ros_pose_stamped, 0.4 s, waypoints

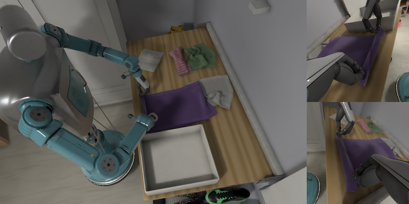R 423 -117 840, -31 4 -95, 74 64 -22, 0, tips 16 47 121, 20 54 124, 3 56 125. L 418 115 842, -31 -5 -95, -78 58 22, 0, tips 16 -47 121, 24 -50 124, 4 -54 125. Base. Camera 465 -670 1915, 1 55 -84, 98 -18 -11
right_pose: {position: {x: 0.4234, y: -0.1166, z: 0.8404}, orientation: {x: -0.421, y: -0.893, z: 0.050, w: 0.151}}
right_gripper: {position: 0.0000}
right_thumb: {thumb_x: 0.0157, thumb_y: 0.0466, thumb_z: 0.1211}
right_index: {index_x: 0.0200, index_y: 0.0545, index_z: 0.1240}
right_middle: {middle_x: 0.0035, middle_y: 0.0564, middle_z: 0.1247}
left_pose: {position: {x: 0.4184, y: 0.1147, z: 0.8416}, orientation: {x: 0.456, y: -0.876, z: -0.051, w: 0.148}}
left_gripper: {position: 0.0000}
left_thumb: {thumb_x: 0.0156, thumb_y: -0.0468, thumb_z: 0.1214}
left_index: {index_x: 0.0244, index_y: -0.0504, index_z: 0.1241}
left_middle: {middle_x: 0.0038, middle_y: -0.0538, middle_z: 0.1249}
base: {forward: 0.0000, left: 0.0000, turn_left: 0.000}

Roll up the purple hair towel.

right_pose: {position: {x: 0.4468, y: -0.1172, z: 0.8214}, orientation: {x: -0.418, y: -0.887, z: 0.063, w: 0.184}}
right_thumb: {thumb_x: 0.0183, thumb_y: 0.0619, thumb_z: 0.1139}
right_index: {index_x: 0.0200, index_y: 0.0426, index_z: 0.1186}
right_middle: {middle_x: 0.0042, middle_y: 0.0488, middle_z: 0.1213}
left_pose: {position: {x: 0.4333, y: 0.1150, z: 0.8225}, orientation: {x: 0.454, y: -0.870, z: -0.070, w: 0.179}}
left_thumb: {thumb_x: 0.0178, thumb_y: -0.0632, thumb_z: 0.1136}
left_index: {index_x: 0.0202, index_y: -0.0384, index_z: 0.1182}
left_middle: {middle_x: 0.0049, middle_y: -0.0462, middle_z: 0.1211}
base: {forward: -0.0001, left: 0.0000, turn_left: 0.000}
